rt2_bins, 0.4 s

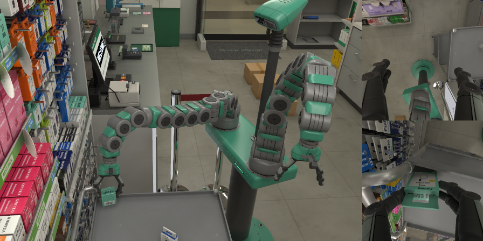R 817 155 872, 16 26 -95, -99 4 -15, 58, tips 0 -38 145, 12 38 146, -12 37 146. L 229 614 1161, 0 0 -100, 91 -41 0, 126, tips 0 75 145, 12 -74 147, -12 -74 147. Camera 974 1316 1953, -33 -79 -52, -93 37 3

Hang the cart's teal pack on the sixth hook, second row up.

0 110 151 128 128 128 98 167 128 128 128 128 128 128 128 128 128 128 128 128 128 128 128 0 128 128 128 128 128 128 128 128 128
